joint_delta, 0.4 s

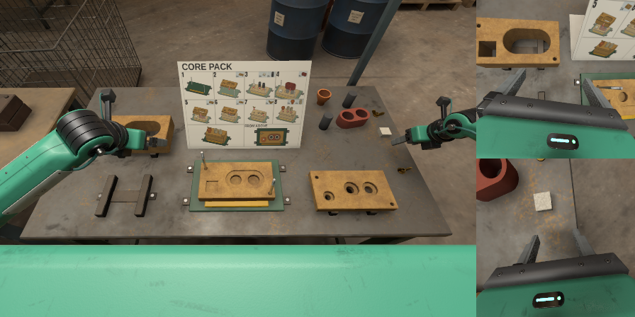R joints 80 76 -110 86 -95 37 12, 591 -592 55, 40 2 -92, 3 -100 -1, 64. L joints 22 55 -31 134 -142 83 44, 508 270 174, 56 -10 -82, -17 -99 0, 110. Torso joints 743. Base. Head 0 57. Camera 124 -1 670, 54 0 -84, 0 -100 0

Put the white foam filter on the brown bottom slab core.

R482470512480455435555500 L500500500499500500500500 B500500500 E500500
